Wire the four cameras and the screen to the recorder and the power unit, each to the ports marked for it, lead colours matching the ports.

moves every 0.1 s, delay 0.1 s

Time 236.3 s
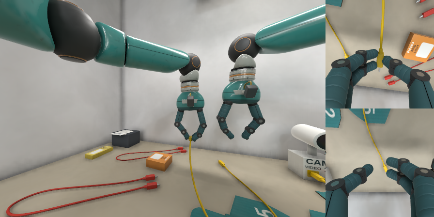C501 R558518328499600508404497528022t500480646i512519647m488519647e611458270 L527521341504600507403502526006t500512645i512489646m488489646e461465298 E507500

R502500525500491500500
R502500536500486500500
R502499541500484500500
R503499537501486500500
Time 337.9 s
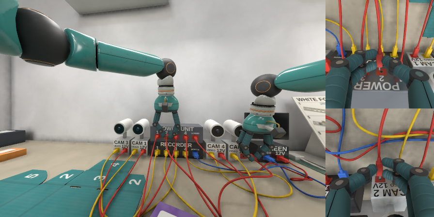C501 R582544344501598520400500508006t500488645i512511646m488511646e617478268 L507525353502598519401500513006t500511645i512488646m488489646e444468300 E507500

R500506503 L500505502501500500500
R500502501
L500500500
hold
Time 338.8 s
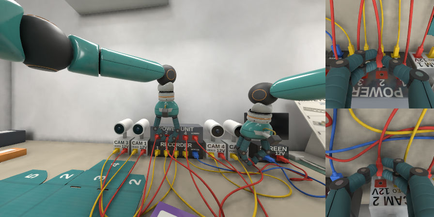C501 R582546347502598521400501507006t500488645i512511646m488511646e615480269 L507527356502598520401500513006t500511645i512488646m488489646e445469300 E507500

R500499505 L499500506
R500500504500499500500 L498500506
R501500504 L499500505
R501499506 L500500505
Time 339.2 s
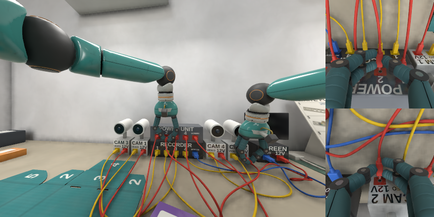C501 R582546348502598521400501506006t500488645i512511646m488511646e614480270 L507527358502598520401500513006t500511645i512488646m488489646e446469300 E507500

R500499506 L501500505
R500500506 L501500506
R501500506 L501500507
R501500507 L501500508
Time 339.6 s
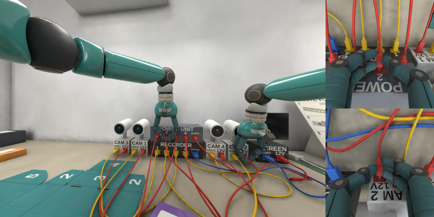C501 R582546351502598520400501506006t500488645i512511646m488511646e612480271 L507527360502598520401500513006t500511645i512488646m488489646e448469300 E507500

L501500508
R500501502500500500500 L500501502500500500500
hold
hold
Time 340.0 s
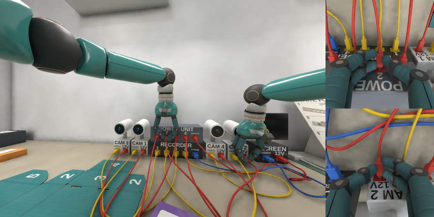C501 R582546351502598520400501506006t500488645i512511646m488511646e612480272 L507527360502598519401500513006t500512645i512488646m488489646e449470300 E507500

hold
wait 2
R500501501 L500501501
hold
hold
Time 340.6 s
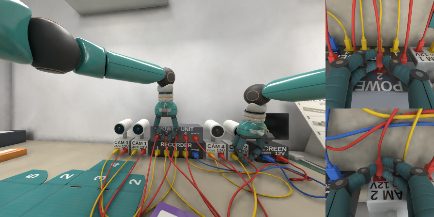C501 R582546351502598520400501506006t500488645i512511646m488511646e612480272 L507527360502598519401500513006t500512645i512488646m488489646e449470300 E507500

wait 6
R500500501t500512495i500490495m500491496 L500500501t500489495i500511495m500509496
R500500501501500500500t500502499i500498499m500498499 L500500502501500499500t500498499i500502499m500502499
R500500501502500500500t500499500i500501500m500501500 Lt500501500i500499500m500499500
Rt500498500i500502500m500502500 L500500501502500500500t500502500i500497500m500497500
R501501500502501501500t500497500i500503500m500503500 L500501500502499500500t500503500i500496500m500497500
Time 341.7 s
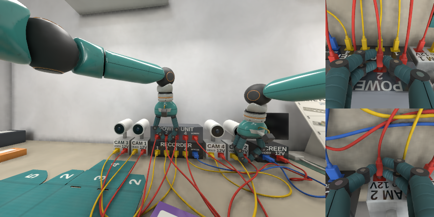C501 R582546351502598522400501506009t500486645i512513646m488512646e613480271 L507527360503598520401500513010t500514645i512486646m488487646e448470300 E507500

R501501498503502501500t500497500i500503500m500503500 L499502499503499499500t500503500m500497500
R502502497503503500500 L499503497504498499500i500498500
R501502497503503500500t500499500 L498502497504498499500t500502500m500498500
Ri500502500m500502500 L499501498t500502500
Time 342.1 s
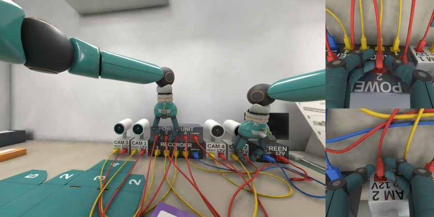C501 R583547350502597526400500509015t500483645i512516646m488515646e615480269 L506527360503597526401501511016t500517645i512483646m488484646e444470300 E507500

R501501499501500500500 Li500499500
Ri500501500 Lm500499500
R500500500t500499500
Rt500503500i500496500m500496500 Lt500497500i500503500m500503500
